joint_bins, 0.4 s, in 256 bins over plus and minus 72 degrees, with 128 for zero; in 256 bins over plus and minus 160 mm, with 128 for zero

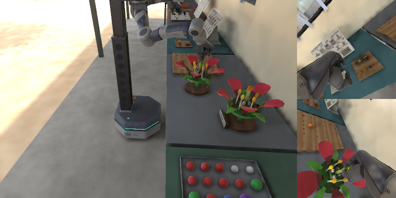R joints 70 73 -55 52 90 -93 -69, 491 -515 1052, 0 0 -100, 70 72 0, 1, tips 15 34 124, 16 56 125, 6 45 63, -10 42 56, -22 42 51. L joints -17 101 83 123 -67 -100 -103, 370 369 1112, -1 0 -100, -100 0 1, 11, tips 17 -28 107, 17 -65 108, 6 -43 74, -10 -40 66, -21 -39 59. Torso joints 649. Base. Camera 272 -1591 1519, -8 81 -58, 100 9 -2

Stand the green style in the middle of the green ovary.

127 127 128 127 128 128 126 0 128 128 128 128 128 128 128 128 128 128 128 128 128 128 128 128 128 128 128 128 128 128 30 128 128 128 128 128 128 128 128 128 128 128 128 128 128 128 128 128 128 128
